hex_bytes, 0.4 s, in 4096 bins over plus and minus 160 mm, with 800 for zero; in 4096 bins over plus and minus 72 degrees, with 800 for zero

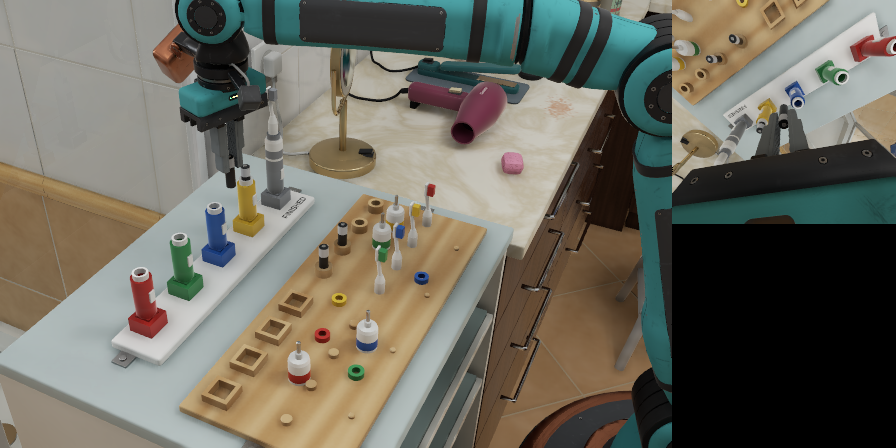R -143 568 953, 0 100 0, -72 1 -69, 12. Camera 735, 1 58 82, 100 -1 0

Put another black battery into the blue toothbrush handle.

7B88A48C8800800800FEE
